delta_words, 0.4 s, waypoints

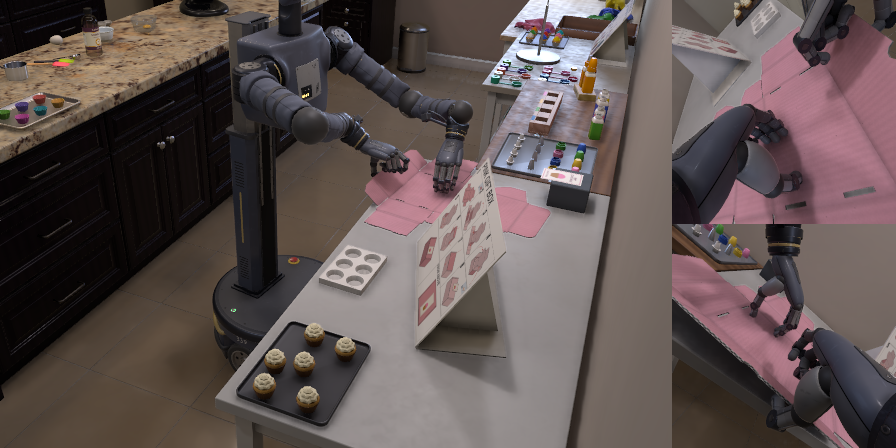R 195 926 1820, 31 95 -10, 90 -33 -28, 32, tips 16 14 108, 16 79 107, 6 44 74, -10 40 66, -22 39 60. L 347 947 1825, 1 100 -1, 37 0 93, 52, tips 15 -15 124, 21 -83 125, 4 -80 125, -12 -86 122, -28 -88 109. Base. Camera 964, 1 52 86, 100 -3 0

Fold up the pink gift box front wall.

R right 53 up 18 near 36 tipaway 4 cw 5 tipleft 12 close 2t499501499i500500500m500500500r500500500l501500500 L down 13 away 1 tipaway 0 open 4t500503500i501499500m500497500r500500500l500500500 B500500500
